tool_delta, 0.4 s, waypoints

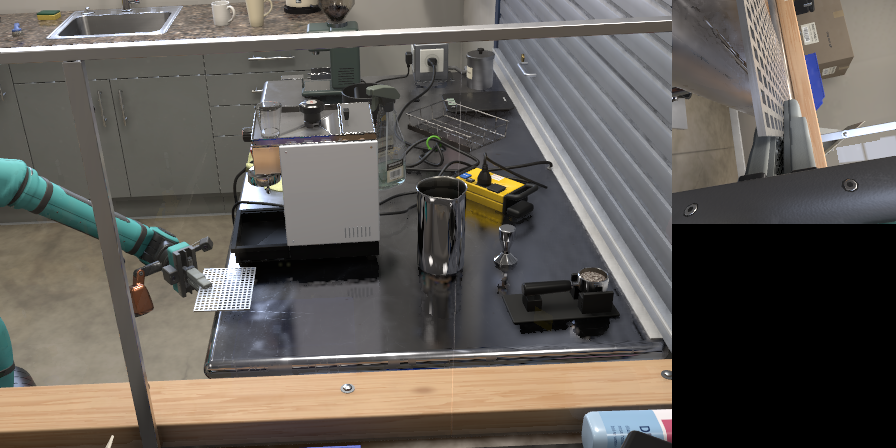R -325 941 1490, 62 0 -79, 1 -100 0, 3. Base. Camera 959, -2 47 88, 100 5 0

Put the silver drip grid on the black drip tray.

R499560500500500500497 B500500500
